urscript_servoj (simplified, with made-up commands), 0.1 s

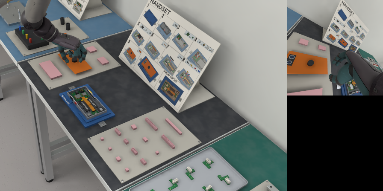R joints -9 76 35 101 60 -68 -30, 501 199 82, 12 -6 -99, 89 -44 13, 37, tips 15 21 124, 24 72 125, 7 73 125, -10 40 66, -22 40 60. Torso joints 864. Base. Camera -64 -952 979, 48 59 -64, 81 -58 7
servoj([-0.1568, 1.3278, 0.6043, 1.7661, 1.0454, -1.1926, -0.5196])
rq_move(157)
set_thumb([0.015, 0.021, 0.124])
set_index([0.024, 0.072, 0.125])
set_middle([0.007, 0.073, 0.125])
set_ring([-0.010, 0.040, 0.066])
set_little([-0.022, 0.040, 0.060])
set_torso([0.864])
set_base([0.000, 0.000, 0.0000])

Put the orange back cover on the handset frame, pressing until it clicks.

servoj([-0.1498, 1.3336, 0.5948, 1.7042, 0.9661, -1.0196, -0.6724])
set_index([0.024, 0.073, 0.125])
set_ring([-0.011, 0.040, 0.066])
set_little([-0.021, 0.040, 0.060])
